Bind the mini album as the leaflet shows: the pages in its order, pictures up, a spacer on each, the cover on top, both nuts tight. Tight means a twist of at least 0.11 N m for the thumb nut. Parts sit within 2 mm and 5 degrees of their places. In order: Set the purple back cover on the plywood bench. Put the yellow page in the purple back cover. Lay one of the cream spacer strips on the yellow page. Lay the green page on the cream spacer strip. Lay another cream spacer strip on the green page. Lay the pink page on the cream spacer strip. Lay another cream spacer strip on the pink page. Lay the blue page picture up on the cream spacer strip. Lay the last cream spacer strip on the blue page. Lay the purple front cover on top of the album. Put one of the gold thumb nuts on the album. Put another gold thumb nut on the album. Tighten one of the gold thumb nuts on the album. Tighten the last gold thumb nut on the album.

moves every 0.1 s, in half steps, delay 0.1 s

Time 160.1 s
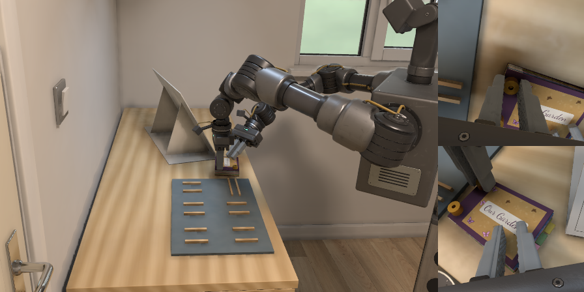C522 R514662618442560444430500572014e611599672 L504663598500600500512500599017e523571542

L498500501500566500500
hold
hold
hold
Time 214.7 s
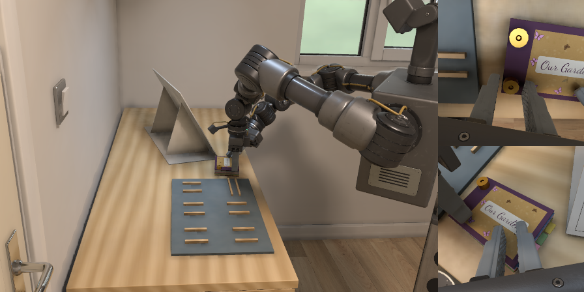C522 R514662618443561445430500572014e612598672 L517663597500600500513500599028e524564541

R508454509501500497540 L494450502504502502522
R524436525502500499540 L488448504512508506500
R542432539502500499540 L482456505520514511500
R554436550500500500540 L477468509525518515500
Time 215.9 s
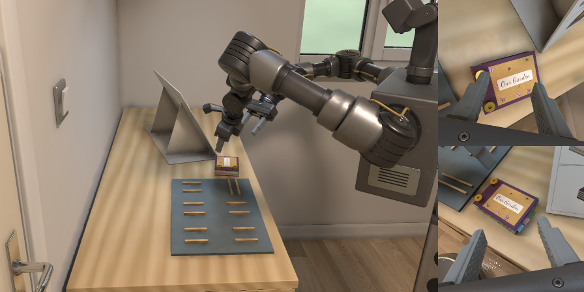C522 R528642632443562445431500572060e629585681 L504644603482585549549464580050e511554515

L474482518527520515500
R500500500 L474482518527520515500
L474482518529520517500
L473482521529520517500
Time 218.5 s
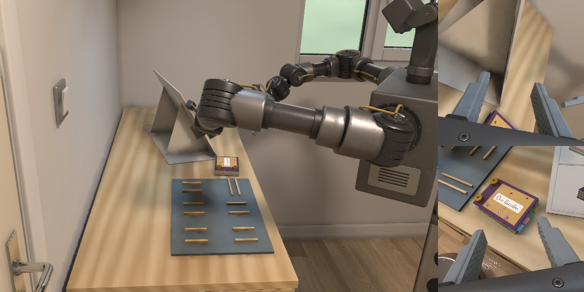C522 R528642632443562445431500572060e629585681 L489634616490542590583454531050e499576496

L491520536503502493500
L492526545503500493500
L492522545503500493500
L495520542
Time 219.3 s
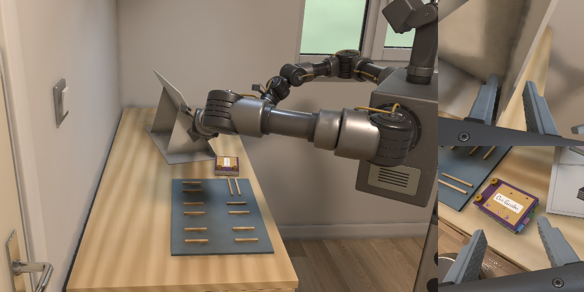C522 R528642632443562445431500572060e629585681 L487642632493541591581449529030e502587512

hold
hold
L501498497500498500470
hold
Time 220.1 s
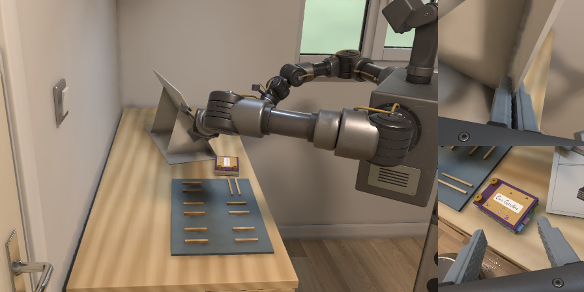C522 R528642632443562445431500572060e629585681 L487642632492541591581450530003e503587512

hold
hold
L487500502500506500500
L471500503502510499500
L462498505502510499500
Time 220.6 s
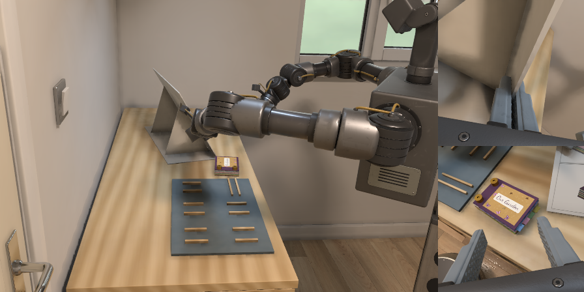C522 R528641632443562445431500572060e629585681 L484642633496541591582450526003e503588513

L461498503502508499500
L462500495500508500500
L465500485501508502500
L471498472502508499500
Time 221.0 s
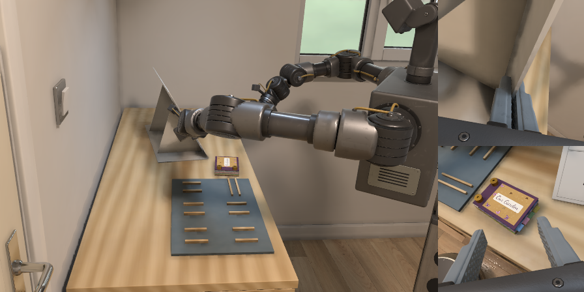C522 R528642632443562445431500572060e629585681 L476642632503541591584450520003e504591515

L475498461502508499500
L481500452502506499500
L486500449502506499500
L490498446502506499500
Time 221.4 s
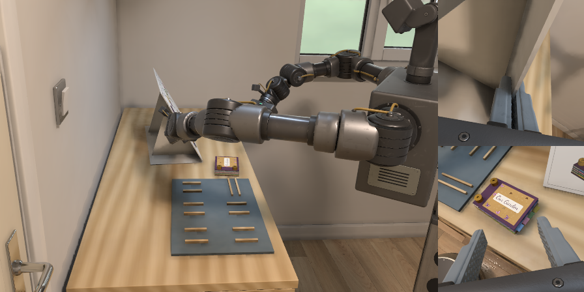C522 R528642632443562445431500572060e629585681 L472642623509541591585450514003e501592508

L490498446502506499500
L488500448502506499500e487492460
L488500448502506499500
L491498448502506499500
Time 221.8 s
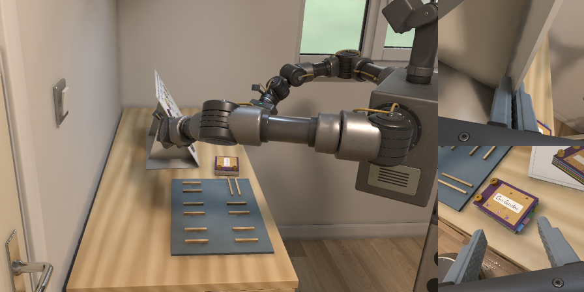C522 R528642632443562445431500572060e629585681 L470642611514541590586450510003e499590500

L490500446502506499500
L488500448502506499500
L489500449502504499500
L492500457502504499500
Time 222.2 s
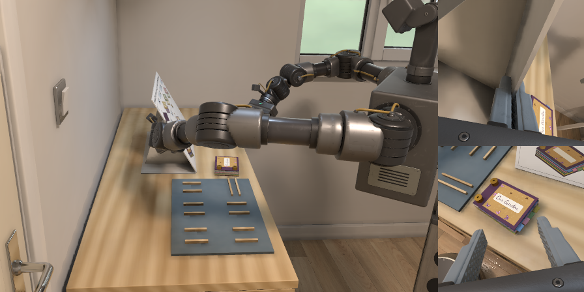C522 R528642632443562445431500572060e629585681 L468642601518541589586450506003e498589492

L493500466502504499500
L496500481
hold
hold
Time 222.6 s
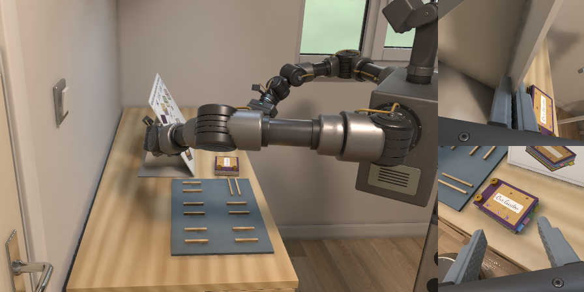C522 R528642632443562445431500572060e629585681 L467642596520541589586450504003e497589489

hold
L500500500502500499537
hold
hold
L500498500
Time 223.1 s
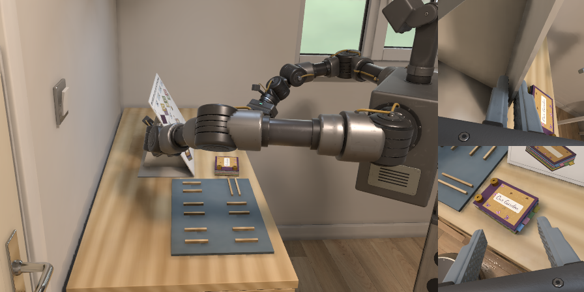C522 R528642632443562445431500572060e629585681 L467642596520541589586450504022e497589489

hold
hold
L499496491
L495488472
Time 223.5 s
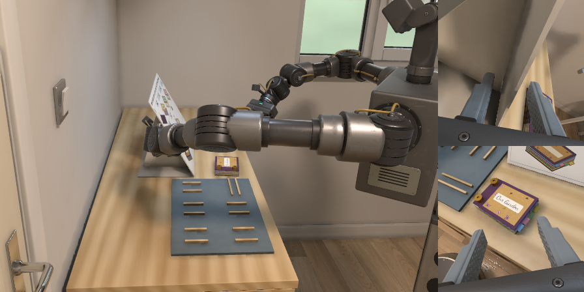C522 R528642632443562445431500572060e629585681 L467642596520540589586449504040e497589488

L492480457
L491476448
L496472449
L505468451
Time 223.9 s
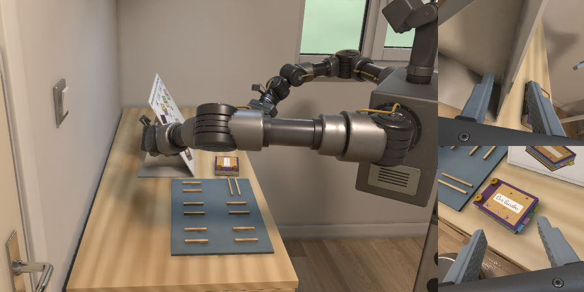C522 R528641632443562445431500572060e629585681 L465638587520540589586449504040e497585479

L521464454500500500520
L538460457
L545462464e512470436
L538468474e510488447
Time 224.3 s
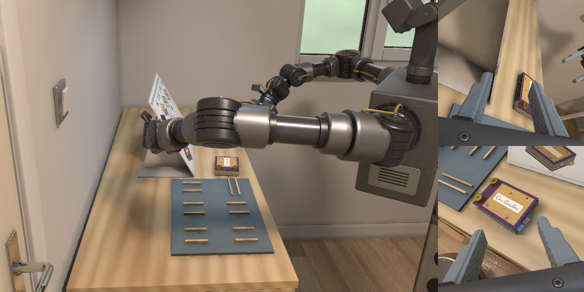C522 R528642632443562445431500572060e629585681 L470630577519540589586450504058e498578466

L523480484
L508492494
L502498499
hold
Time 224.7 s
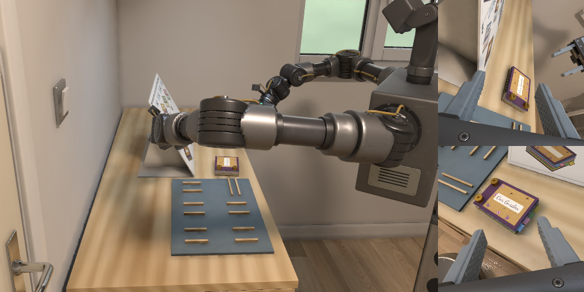C522 R528642632443562445431500572060e629585681 L474627574519540589586449504060e499577462

hold
hold
hold
hold
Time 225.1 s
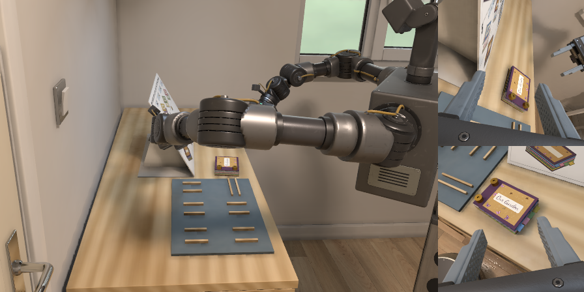C522 R528642632443562445431500572060e629585681 L474627574520540589586449504060e499577462

hold
hold
hold
hold
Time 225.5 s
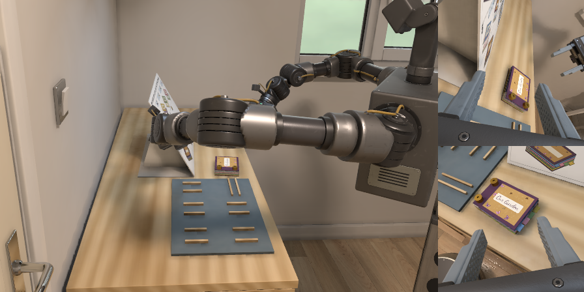C522 R528642632443562445431500572060e629585681 L474627574520540589586449504060e499577462

hold
hold
hold
hold
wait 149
done
